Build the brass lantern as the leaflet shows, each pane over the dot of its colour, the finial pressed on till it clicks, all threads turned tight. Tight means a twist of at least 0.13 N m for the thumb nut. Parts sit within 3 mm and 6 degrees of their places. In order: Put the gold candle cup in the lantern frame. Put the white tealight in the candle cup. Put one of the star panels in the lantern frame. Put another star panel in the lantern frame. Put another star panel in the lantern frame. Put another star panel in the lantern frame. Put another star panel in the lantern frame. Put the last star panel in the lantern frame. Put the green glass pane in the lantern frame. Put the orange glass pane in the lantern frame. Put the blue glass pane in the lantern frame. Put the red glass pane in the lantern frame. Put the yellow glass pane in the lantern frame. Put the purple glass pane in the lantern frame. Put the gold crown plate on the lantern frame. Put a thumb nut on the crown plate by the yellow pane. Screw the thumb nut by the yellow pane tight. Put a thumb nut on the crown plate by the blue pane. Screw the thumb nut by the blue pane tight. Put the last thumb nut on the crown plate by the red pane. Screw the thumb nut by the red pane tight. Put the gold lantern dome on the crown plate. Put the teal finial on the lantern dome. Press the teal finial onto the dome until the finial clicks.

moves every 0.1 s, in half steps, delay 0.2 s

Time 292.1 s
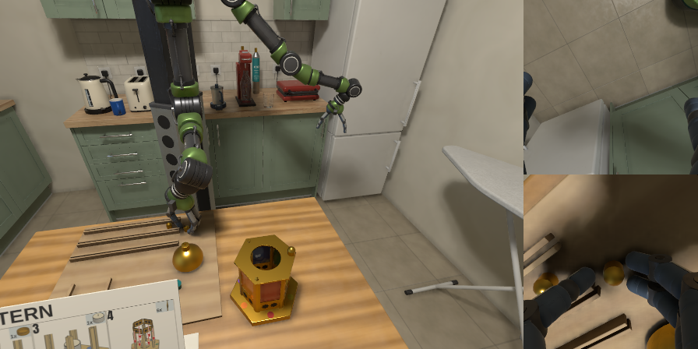C533 R438649400500600500595500469026t500478645i512521647m488521647e432573475 L599632576500600500405500531126t500575645i512426647m488426647e534548571

Ri500495500m500495500
Rt500505500
Rt500505500i500494500m500495500
Rt500505500m500495500
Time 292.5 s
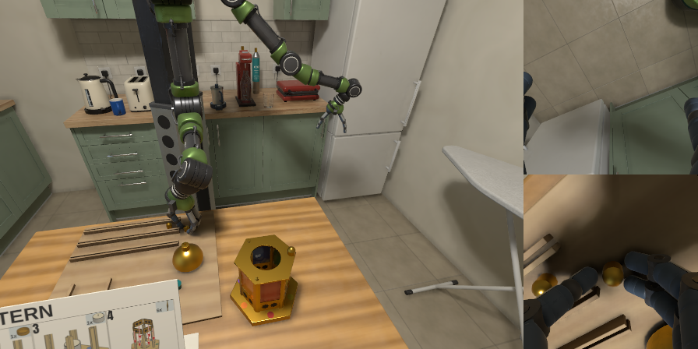C533 R438649400500600500595500469020t500481645i512520647m488517647e432573475 L599632576500600500405500531126t500575645i512426647m488426647e534548571

Rt500505500i500494499m500495500
Rt500501500i500493499m500495500
Rm500500499
Rt500499500i500495500
